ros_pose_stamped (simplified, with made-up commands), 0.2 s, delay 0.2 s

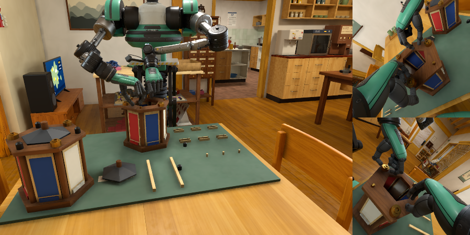R 502 -46 213, -4 24 -97, -20 95 25, 15, tips 15 32 124, 24 62 125, 6 62 125, -10 40 66, -21 39 60. L 365 2 194, 0 -1 -100, -98 -21 0, 19, tips 17 -23 107, 17 -71 108, 7 -44 75, -10 -40 66, -21 -39 59. Base. Camera 1404 95 468, -94 2 -34, 2 100 0
right_pose: {position: {x: 0.5022, y: -0.0456, z: 0.2126}, orientation: {x: 0.100, y: -0.987, z: -0.124, w: 0.009}}
right_gripper: {position: 0.0153}
right_thumb: {thumb_x: 0.0149, thumb_y: 0.0316, thumb_z: 0.1243}
right_index: {index_x: 0.0237, index_y: 0.0619, index_z: 0.1255}
right_middle: {middle_x: 0.0062, middle_y: 0.0620, middle_z: 0.1254}
right_ring: {ring_x: -0.0096, ring_y: 0.0405, ring_z: 0.0663}
right_little: {little_x: -0.0208, little_y: 0.0393, little_z: 0.0598}
left_pose: {position: {x: 0.3655, y: 0.0023, z: 0.1944}, orientation: {x: 0.779, y: -0.627, z: 0.002, w: 0.003}}
left_gripper: {position: 0.0190}
left_thumb: {thumb_x: 0.0167, thumb_y: -0.0233, thumb_z: 0.1067}
left_index: {index_x: 0.0168, index_y: -0.0706, index_z: 0.1075}
left_middle: {middle_x: 0.0065, middle_y: -0.0438, middle_z: 0.0746}
left_ring: {ring_x: -0.0096, ring_y: -0.0401, ring_z: 0.0661}
left_little: {little_x: -0.0210, little_y: -0.0393, little_z: 0.0595}
base: {forward: 0.0000, left: 0.0000, turn_left: 0.000}

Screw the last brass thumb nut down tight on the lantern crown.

right_pose: {position: {x: 0.5019, y: -0.0468, z: 0.2034}, orientation: {x: 0.099, y: -0.987, z: -0.125, w: 0.012}}
right_gripper: {position: 0.0264}
right_thumb: {thumb_x: 0.0151, thumb_y: 0.0208, thumb_z: 0.1262}
right_index: {index_x: 0.0238, index_y: 0.0620, index_z: 0.1255}
right_middle: {middle_x: 0.0062, middle_y: 0.0621, middle_z: 0.1254}
right_ring: {ring_x: -0.0097, ring_y: 0.0406, ring_z: 0.0662}
right_little: {little_x: -0.0213, little_y: 0.0388, little_z: 0.0596}
left_pose: {position: {x: 0.3643, y: 0.0017, z: 0.1934}, orientation: {x: 0.870, y: -0.494, z: -0.005, w: -0.003}}
left_gripper: {position: 0.0192}
left_thumb: {thumb_x: 0.0166, thumb_y: -0.0234, thumb_z: 0.1067}
left_index: {index_x: 0.0167, index_y: -0.0706, index_z: 0.1074}
left_middle: {middle_x: 0.0066, middle_y: -0.0439, middle_z: 0.0738}
left_little: {little_x: -0.0216, little_y: -0.0393, little_z: 0.0590}
base: {forward: -0.0001, left: 0.0001, turn_left: 0.000}
